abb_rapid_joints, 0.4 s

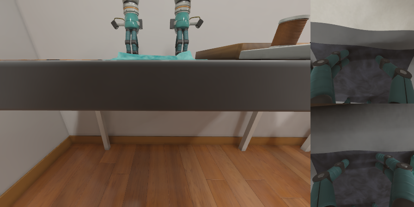R joints 135 39 -84 45 -79 96 37, 685 -106 17, 0 -1 -100, -100 1 0, 64, tips 0 -41 146, 12 40 147, -12 40 146. L joints 136 35 -84 38 -78 96 32, 693 94 17, -1 -1 -100, 100 -2 -1, 64, tips 0 41 146, 12 -40 147, -12 -40 147. Torso joints 240. Base. Head 0 23. Camera 176 0 1, 92 0 -39, 0 -100 0
T_ROB_R: MoveAbsJ [135.2,38.9,-83.5,45.2,-78.9,96.3,36.8], vmax, fine, tool0;
T_ROB_R: g_MoveTo 63.6;
T_ROB_R: Set_thumb [0.0,-40.9,145.7];
T_ROB_R: Set_index [11.5,39.8,146.5];
T_ROB_R: Set_middle [-11.5,39.7,146.4];
T_ROB_L: MoveAbsJ [135.6,35.2,-83.7,38.4,-78.3,96.4,32.0], vmax, fine, tool0;
T_ROB_L: g_MoveTo 63.7;
T_ROB_L: Set_thumb [0.0,41.0,145.8];
T_ROB_L: Set_index [11.5,-39.6,146.8];
T_ROB_L: Set_middle [-11.5,-40.0,146.9];
Set_torso [240.4];
Set_base [0.0,0.0,0.0];
Set_head [0.1,22.9];

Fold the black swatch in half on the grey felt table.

T_ROB_R: MoveAbsJ [134.8,38.8,-83.6,45.3,-79.0,95.9,36.9], vmax, fine, tool0;
T_ROB_R: g_MoveTo 65.3;
T_ROB_R: Set_index [11.5,40.2,147.3];
T_ROB_R: Set_middle [-11.5,41.2,147.2];
T_ROB_L: MoveAbsJ [135.2,34.8,-83.7,37.8,-78.4,96.1,31.6], vmax, fine, tool0;
T_ROB_L: g_MoveTo 65.2;
T_ROB_L: Set_thumb [0.0,41.8,144.8];
T_ROB_L: Set_index [11.5,-40.2,147.0];
T_ROB_L: Set_middle [-11.5,-40.2,145.8];
Set_base [0.1,0.0,0.0];
